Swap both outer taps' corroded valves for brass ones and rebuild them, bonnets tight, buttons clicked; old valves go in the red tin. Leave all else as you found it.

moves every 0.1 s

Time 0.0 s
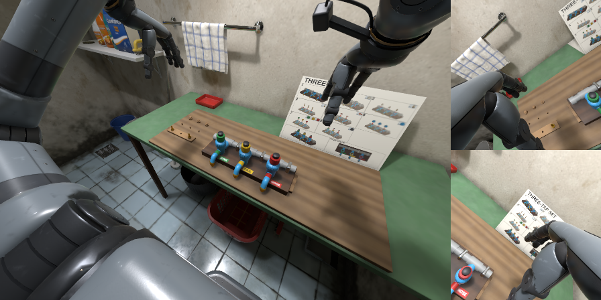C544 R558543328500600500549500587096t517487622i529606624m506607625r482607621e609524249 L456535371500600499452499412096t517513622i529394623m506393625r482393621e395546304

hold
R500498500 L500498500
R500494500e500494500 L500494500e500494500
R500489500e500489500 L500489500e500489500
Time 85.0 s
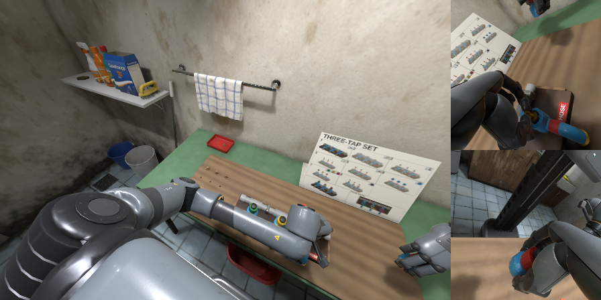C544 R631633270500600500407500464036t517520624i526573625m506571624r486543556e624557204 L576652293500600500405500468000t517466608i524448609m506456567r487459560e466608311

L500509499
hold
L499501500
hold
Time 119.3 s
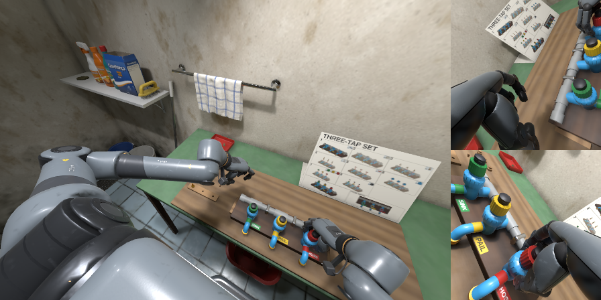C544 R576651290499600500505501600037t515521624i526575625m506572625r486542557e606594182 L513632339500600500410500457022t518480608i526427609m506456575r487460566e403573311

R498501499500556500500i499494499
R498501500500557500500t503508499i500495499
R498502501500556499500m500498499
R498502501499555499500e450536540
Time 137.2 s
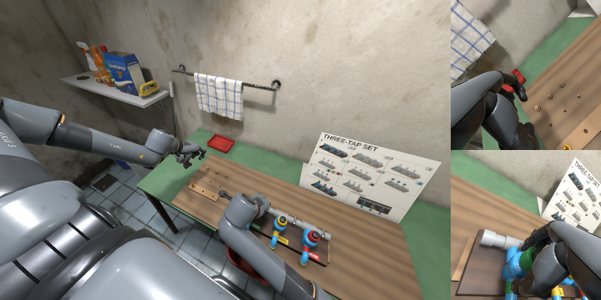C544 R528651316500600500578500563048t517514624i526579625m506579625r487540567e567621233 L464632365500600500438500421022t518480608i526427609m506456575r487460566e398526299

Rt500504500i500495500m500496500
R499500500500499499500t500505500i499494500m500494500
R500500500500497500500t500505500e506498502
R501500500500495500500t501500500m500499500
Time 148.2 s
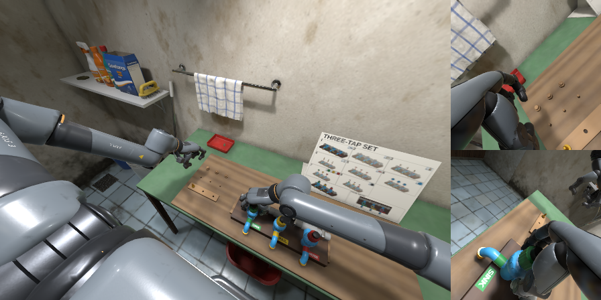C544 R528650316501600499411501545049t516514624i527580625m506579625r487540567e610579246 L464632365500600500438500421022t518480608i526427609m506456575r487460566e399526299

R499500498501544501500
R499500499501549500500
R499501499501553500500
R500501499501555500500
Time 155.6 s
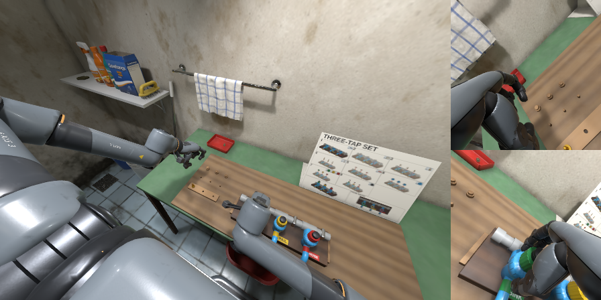C544 R528650316499600500560501580048t517514624i527580625m506579624r487540567e580616235 L464632365500600500438500421022t518480608i526427609m506456575r487460566e399526299

R499500499500527498500
R500499499500510498500
hold
hold
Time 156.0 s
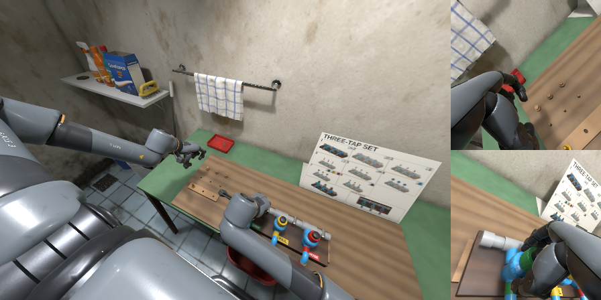C544 R528650315500600500578500562048t517514624i526579625m506579624r487540567e573617238 L464632365500600500438500421022t518480608i526427609m506456575r487460566e399526299

R499500500500498500500t500503500i500497500m500498500
R499500500500497500500t500505500i500495500m500495500
R500500500500496500500t500505500i500495500
R501500500500493500500t500505500i500496500m500495500
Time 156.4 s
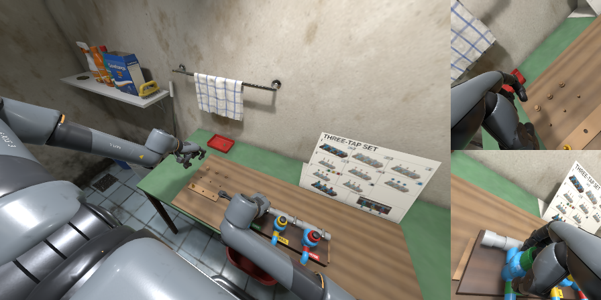C544 R528650316500600500576500566041t517517624i526575625m506575624r487540567e574617238 L464632365500600500438500421022t518480608i526427609m506456575r487460566e399526299

R501500500500487500500m500499500
R501499500500480500500t501512498i500495499m500497499r500500497e523492498
R501499500500469500500t501519496i499492498m500494498
R501500501500458500500t501519496i499491498r500500497
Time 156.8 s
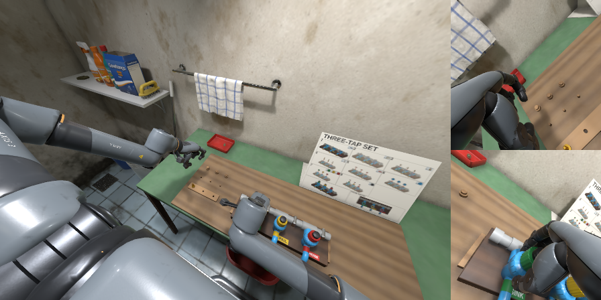C544 R528650316500600500552500585037t517519624i526573625m506572624r487540564e584613237 L464632365500600500438500421022t518480608i526427609m506456575r487460566e399526299

R501499501500450500500t501521495i499489498m500492498r500500497e549470492
R501499501500446500500r500500497
R501499501500444500500t501520496r500500497
R501498501500445501500t501519496r500500497e537451509
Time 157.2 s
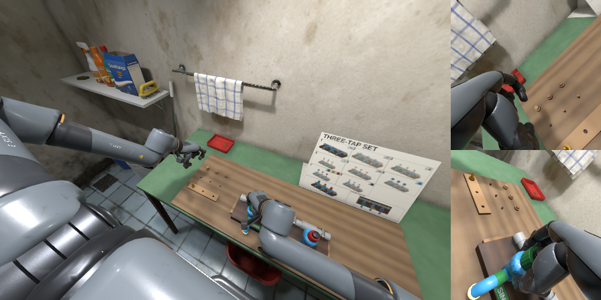C544 R528650316501600499477501597036t517520624i526573625m506572624r487540561e603599235 L464632365500600500438500421022t518480608i526427609m506456575r487460566e399526299

R500498501500447501500t501517496i499490498m500493498
R500498501500450501500t501515497i499491499m500494499r500501497
R500498502500454501500t501513498i499492499m500495499
R500498502500458500500t501512498
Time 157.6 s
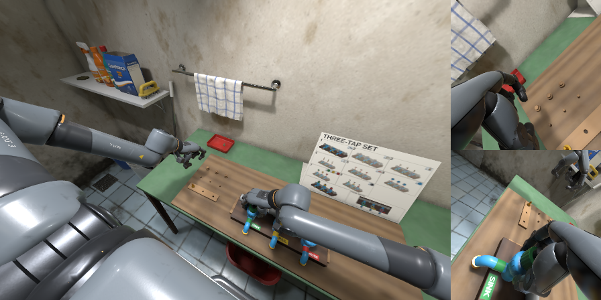C544 R527650316500600500417501556036t517520624i526574625m506572624r487541558e611576246 L464632365500600500438500421022t518480608i526427609m506456575r487460566e398526299

R501498502500460499500t500511498i500493499m500496499r500501499e491468531
R500498502500459499500t500509498i500494499m500497499
R500498502500457500500r500502499
R500498501500453500500t499508499m500498499
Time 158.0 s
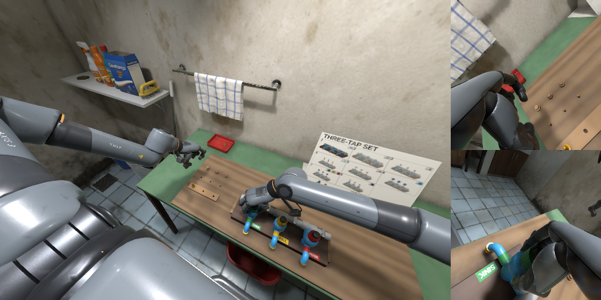C544 R528650316501600500400501497037t518520624i526574625m506572624r486542556e606569257 L464631365500600500438500421022t518480608i526427609m506456575r487460566e399526299

R499498501500448500500t499510499m500497499
R498498501499445499500t499512498i499491499m500494499e460502533
R498498500500444499500i499491498m500494498
R498498499500444499500t500511498e456495530
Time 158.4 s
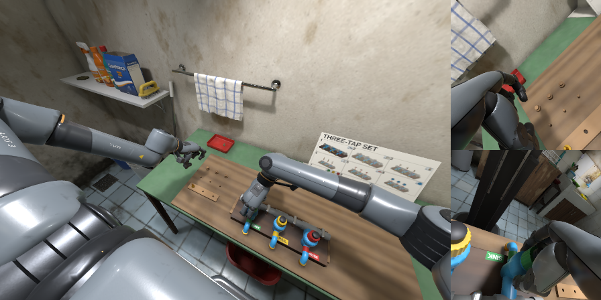C544 R528650316500600500432500427037t516520624i526574625m506573625r486543556e591572270 L464632365500600500438500421022t518480608i526427609m506456575r487460566e399526299

R499498499500444499500t501509499i500494499m500496499
R499498499500449499500t501509498
R499498499500460499500i500494499
R499498499500473499500e483494508
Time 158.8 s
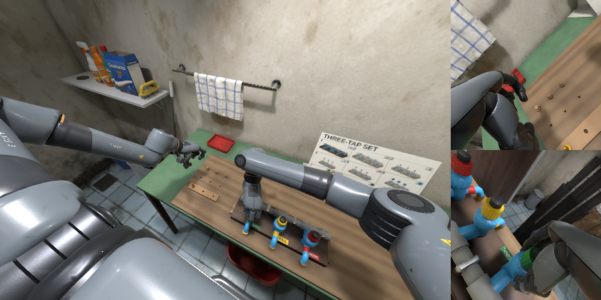C544 R528649315499600500497500400037t516520623i526574625m506573624r486543556e577570277 L464632365500600500438500421022t518480608i526427609m506456575r487460566e399526299

R500499500500487499500t502510499
Rt502514497i499492498m500494498
Rt502515497i499491498
hold
Rm500494498
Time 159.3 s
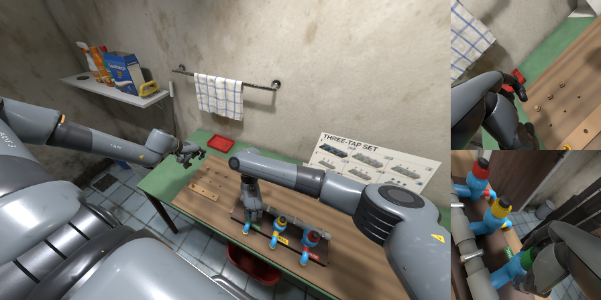C544 R528649316500600500509500400036t516520623i526573625m506572624r486543556e574569278 L464632365500600500438500421022t518480608i526427609m506456575r487460566e399527299

R500496499t502515497
R500491499
R500487500
R500484500
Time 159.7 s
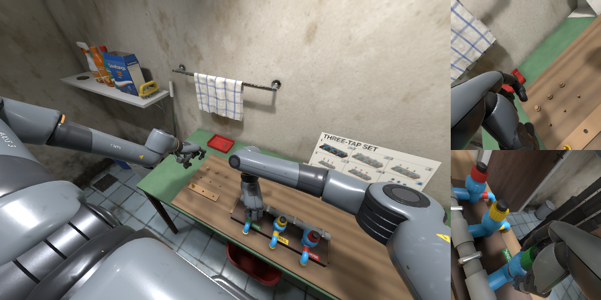C544 R528646316500600500509500400036t517520623i526573625m506572624r486543556e576568278 L464632365500600500438500421022t518480608i526427609m506456575r487460566e399527299

R500482500
R500482500
R500486499
R500493499
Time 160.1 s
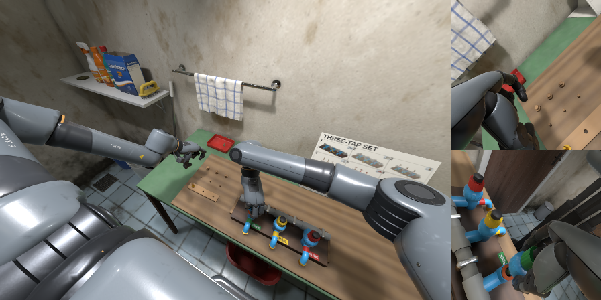C544 R527639316500600500509500400036t517520623i526573625m506572624r486543556e578565278 L464632365500600500438500421022t518480608i526427609m506456575r487460566e399527299

R500498500
hold
hold
R500498499
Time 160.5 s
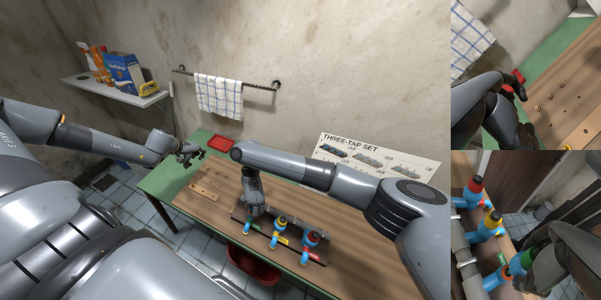C544 R527638316500600500509500400036t517520623i526573625m506572624r486543556e578565278 L464632365500600500438500421022t518480608i526427609m506456575r487460566e399527299

R500488499500503500500t502519496i499489498m500492498
R502477499500507500500e509488499
R509469496500512500500t503520496e519484495
R518468492500516500500e530484488 L502500499
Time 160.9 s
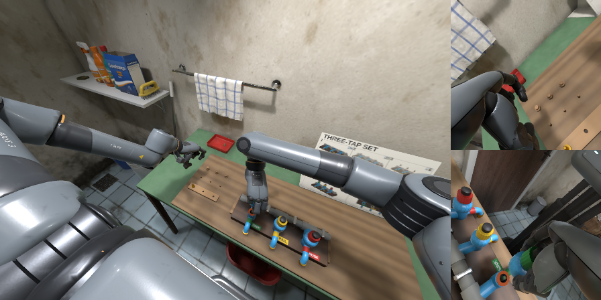C544 R530628314500600500495500400036t517520623i526573625m506572624r486543556e583560277 L464632365500600500438500421022t518480608i526427609m506456575r487460566e399527299

R532479487500517500500e539489480 L510500493500502500500
R543492482499516500500e543494473 L520500486500504500500
R548499479499516501500e544494467 L531500480500507500500
R548499480500516501500 L538500475500508500500
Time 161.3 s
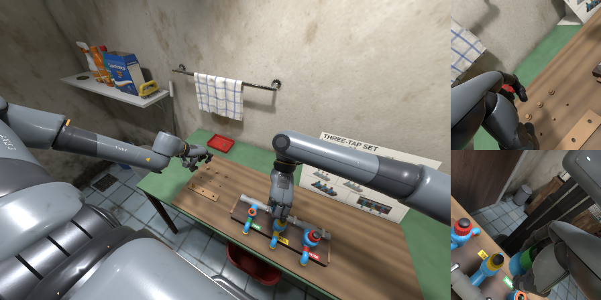C544 R548624307500600500471500404036t517520624i526574625m506572624r486543556e600556266 L474632358500600500432500426022t518480608i526427609m506456575r487460566e397529300

R548499480500515500500 L539500472500509501500
R547499480499515500500 L540500471500509501500
R547500479499516500500e527493459 L542501471500510500500
R548500480499516500500e524489459 L543501472500510500500
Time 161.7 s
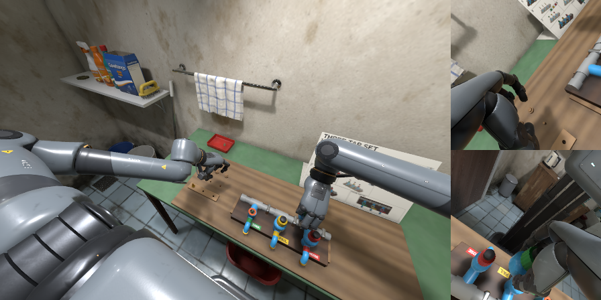C544 R566624299500600500452500412036t517520624i526574625m506572624r486543556e615554249 L490632347500600500424500435022t518480608i526427609m506456575r487460566e393553300

R549500480500515500500 L543501472500510500500
R548500480500515500500 L543501472500509500500
R547499480499515500500 L542501472500509500500
R547499480499515500500e509489464 L541500471500510499500
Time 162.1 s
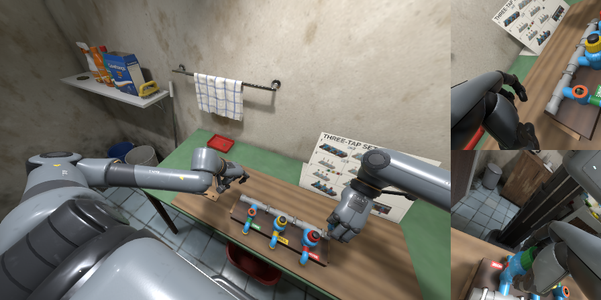C544 R589624289499600500431499428036t517520624i526574625m506572624r486543556e622550231 L511633334499600500414499448022t518480608i526427609m506456575r487460566e399574306

R548500480500516499500 L541501472500510499500
R548499480500516499500 L540504472500509500500
R548499479500515500500 L531515474500510500500
R548500479500515500500 L520526477500510500500e516518499
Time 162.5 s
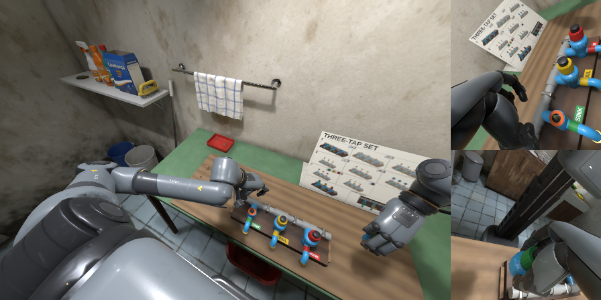C544 R610623280500600500416500446036t517520624i526574625m506572624r486543556e624546216 L525637322499600500408499462022t518480608i526427609m506456575r487460566e412588312

R546500480499515500500 L508527484500508499500
R542499482500514500500 L500521491500505499500
R531500486500511500500 L497512497
R521499491500507499500
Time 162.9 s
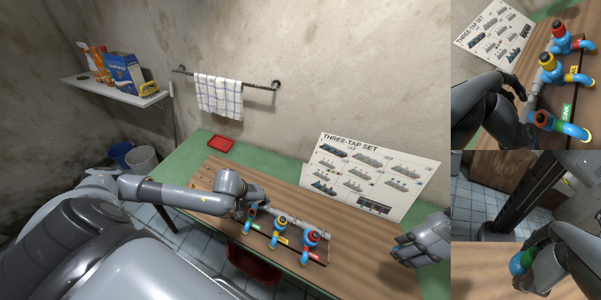C544 R626625273499600500407500463036t517520624i526574625m506572624r486543556e625545208 L526645318500600500405500468022t518480608i526427609m506456575r487460566e414592310

R511500496
L499500500
R500499500 L499500500
hold
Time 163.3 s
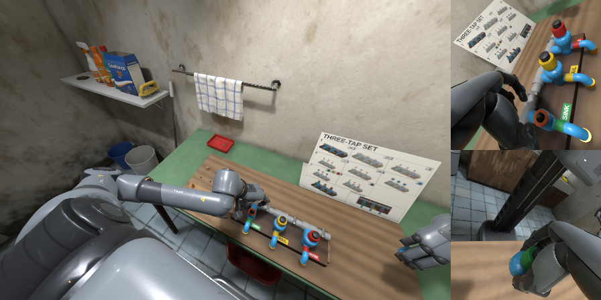C544 R628625272500600500407500464036t517520624i526574625m506572624r486543556e625545207 L526645318500600500405500468022t518480608i526427609m506456575r487460566e413592309

hold
hold
L501508499
Rt501519496i499488498 L502516498
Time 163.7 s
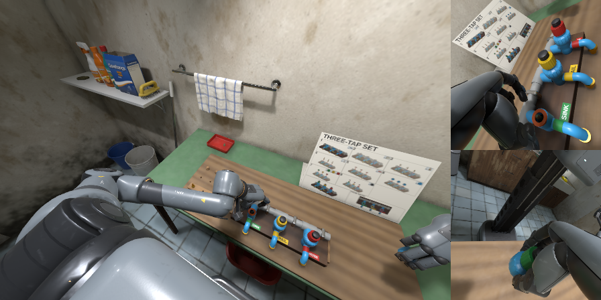C544 R628625272500600500407500464036t517520624i526574625m506572624r486543556e624545207 L527647318500600500405500468022t518480608i526427609m506456575r487460566e413593309

L502520498
L501520498
L500515499
L499509500
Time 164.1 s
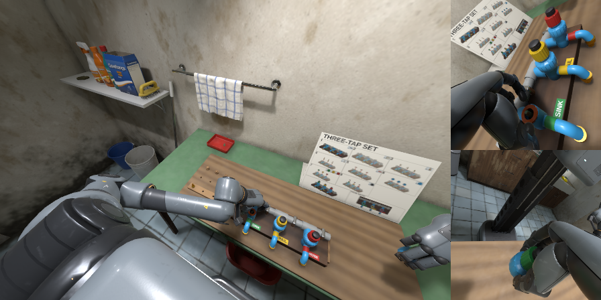C544 R628624272500600500407500464036t516520623i526573625m506572624r486543556e624545207 L527655317500600500405500468022t518480608i526427609m506456575r487460566e415596307

hold
L500501500
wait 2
Lt500497500i500503500
Lt500491500i499508500
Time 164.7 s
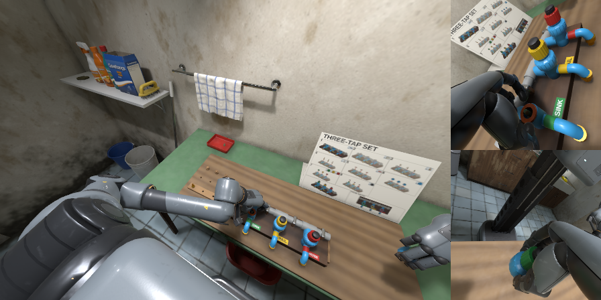C544 R628624272500600500407500464036t516520623i526573625m506572624r486543556e624545207 L527655318500600500405500468021t518480608i526427609m506456575r487460566e415597307

Lt500497500i500501500
Lt500498499i500501499m500500498r500500498
Lt500499499i500500499m500500497r500500497
Lt500498499m500500497r500500497
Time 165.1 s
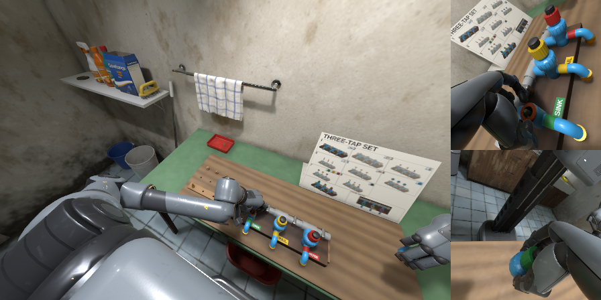C544 R628624272500600500407500464036t516520623i526573625m506572624r486543556e625545207 L527655318500600500405500468016t518476608i526431608m506456573r487459565e415597306

Rt503519495 L500499500i500502500m500500497r500500497
Lt500497499i500502500m500500497r500500497
L500499500m500500497
Lt500497499i500502500m500500497r500499498
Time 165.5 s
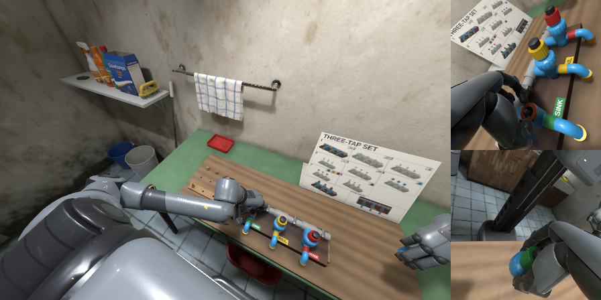C544 R628624272500600500407500464036t517520623i526573625m506572624r486543556e625545207 L527655318500600500405500468013t517474607i526433608m506456569r487459561e415597307

Lt500498500
L500499500
Lt500498500
Lt500497499i500502499
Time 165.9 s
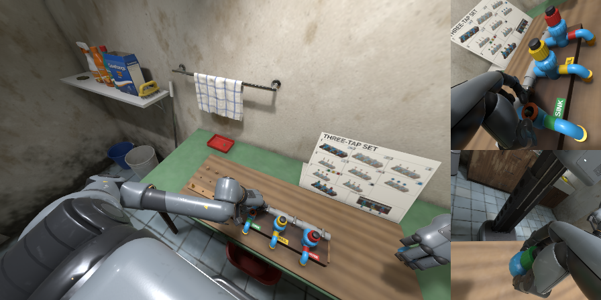C544 R628624272500600500407500464036t517520623i526573625m506572624r486543556e624545207 L527655318500600500405500468012t517474607i526433608m506456567r487458560e415597307

hold
Li500503499
L500499499
L500493499
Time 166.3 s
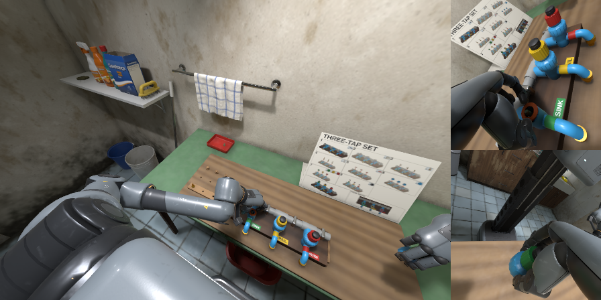C544 R628624272500600500407500464036t517520623i526573625m506572624r486543556e624545207 L527655317500600500405500468012t517473607i526433608m506456567r487458560e415597307

L500487501
L504483510
L509483520
L514490532
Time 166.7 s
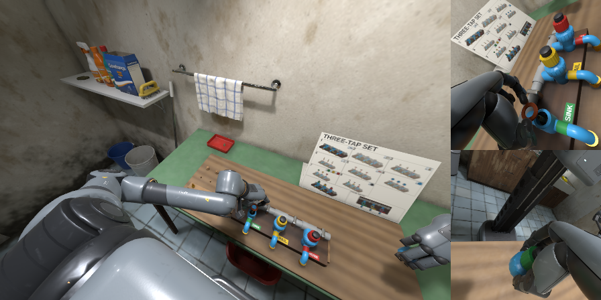C544 R628624272500600500407500464036t517520623i526573625m506572624r486543556e625545208 L528649320500600500405500468012t517473607i526433608m506456567r487458560e416594310

L518499541499501500500
L519502545
L519503545
L519506544
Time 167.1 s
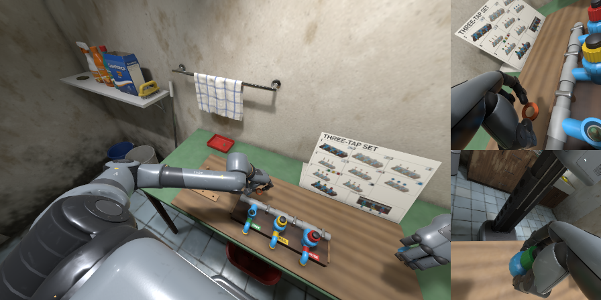C544 R628625272500600500407500464036t517520623i526573625m506572624r486543556e624545207 L537649340499600499405499468012t517473607i526433608m506456567r487458560e426592318

L517510542
L514522535
L510535525
L505543513
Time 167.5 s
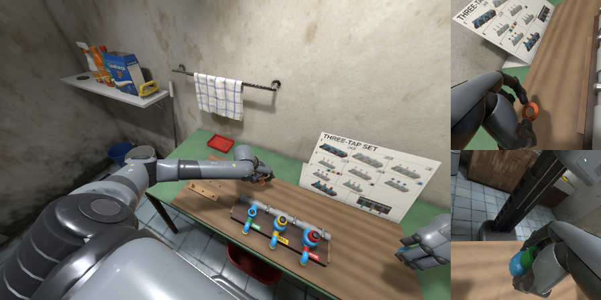C544 R627625272500600500407500464036t517520623i526573625m506572624r486543556e624545207 L543658356499600499405499468012t517473607i526433608m506456567r487458560e437594321

L501543504
L499535500
L498524498
L499512499t501498500
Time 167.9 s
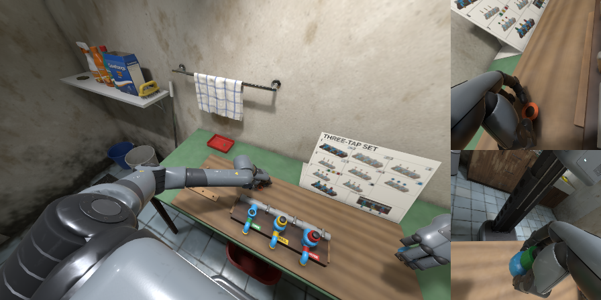C544 R628624272500600500407500464036t517520623i526573625m506572624r486543556e624545207 L544673357500600500405499468012t517473607i526433608m506456567r487458560e441599319

Li500502500m500500501
Lr500500501
hold
hold
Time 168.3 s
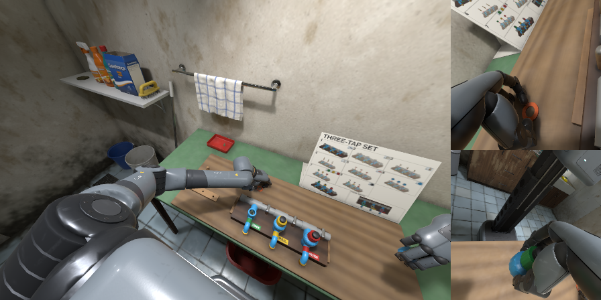C544 R628624272500600500407500464036t517521623i526573625m506572624r486543556e624545207 L544673357500600500405500468012t518473608i526434609m506456568r487458561e441600318

Lt500499500i500501500
L500500500500499500500t500501500i500499500r500500499
Lt500502500i500498500
L500499500500500500500t500503500i500497500
Rt503519496i499488497m500491497 L499492500t500506500i501494500m500500502r500501502
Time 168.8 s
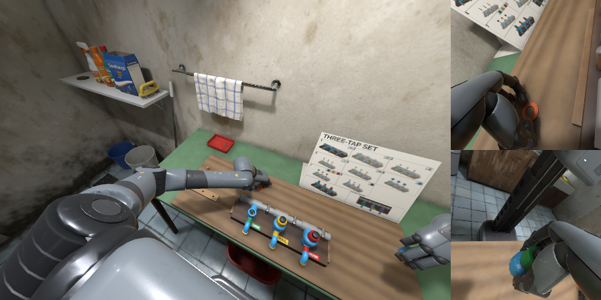C544 R628625272500600500407500464036t517521623i526573625m506572624r486543556e624545207 L544673357500600500405500468014t517475608i526432609m506456568r487458560e441600318

L499482500m500500504r500501504e494490506
L500469499t500504500m500500505r500501505
L499458499m500500504r500500504
L497451493m500500503r500500503
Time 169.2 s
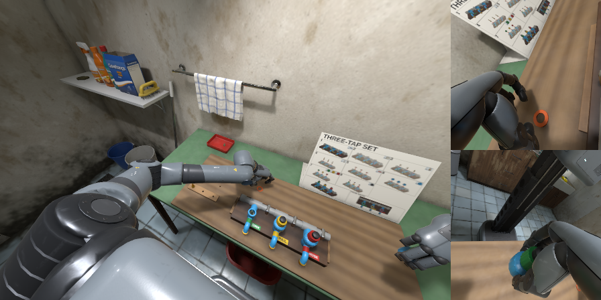C544 R628625272500600500407500464036t517520623i526573625m506572624r486543556e624545207 L544661357500600500405500468022t517480608i526427609m506457573r487460565e437595321

L494450485
L488459473
L482472461
L478486454
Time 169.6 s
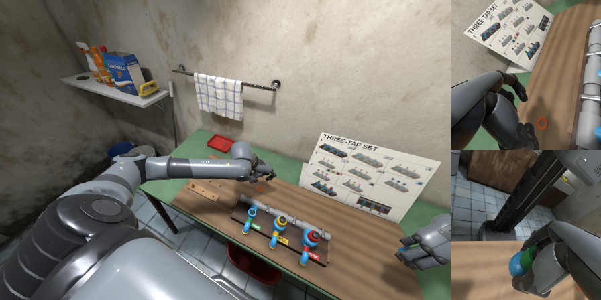C544 R628625272500600500407500464036t517520623i526573625m506572624r486543556e624545207 L539644346500600500405500468022t517480608i526427609m506457575r487460566e427590321

L477496451
L477501450
L479502453e477500484
L484502463
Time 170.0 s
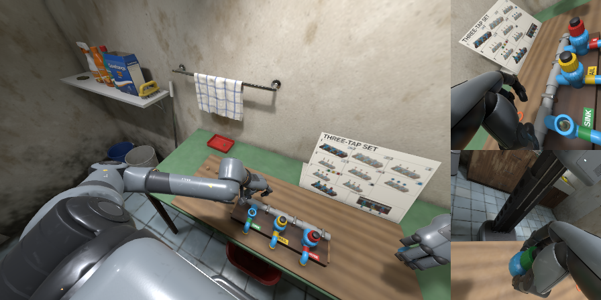C544 R628625272500600500407500464036t517520623i526573625m506572624r486543556e625545207 L529643325500600500405500468022t517480608i526427609m506457575r487460566e416590313

L489502475
L494501487
hold
hold
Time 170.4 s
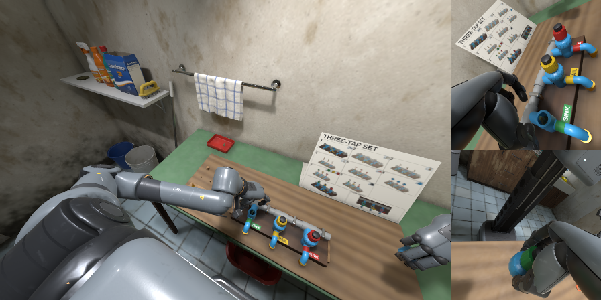C544 R628624272500600500407500464036t517520623i526573625m506572624r486543556e625545207 L526643318500600499405500468022t517480608i526427609m506457575r487460566e413590311

hold
L502510499t500495500i500505500
L504519498
L504524499501500500500i500505500
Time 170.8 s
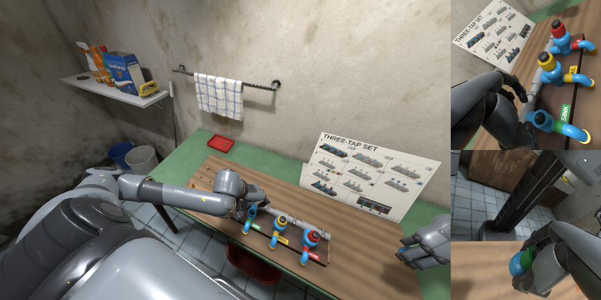C544 R628624272500600500407500464036t517520623i526573625m506572624r486543556e625545207 L527647318500600499405500468017t517477608i526430609m506457575r487460566e414593310

L502524500i500505500
L501518500t500499500i500505500
L500511499t500498500i500505500
L499505500t500497500i500505500
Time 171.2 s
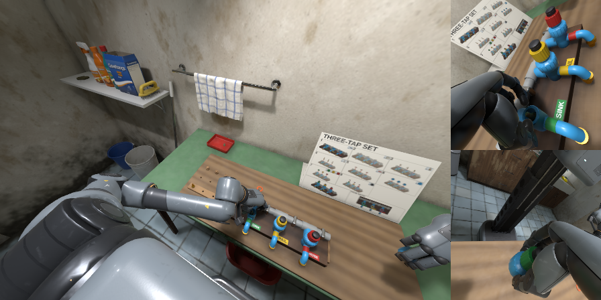C544 R628624272500600500407500464036t517520623i526573625m506572624r486543556e624545207 L528655318500600500405500468012t518475608i525436609m506457575r487460566e415597307

Lt500496500i500505500
Rt501519496m500492498 L500501500i500505500
Lt500497500i500505500
Lt500497500i500505500
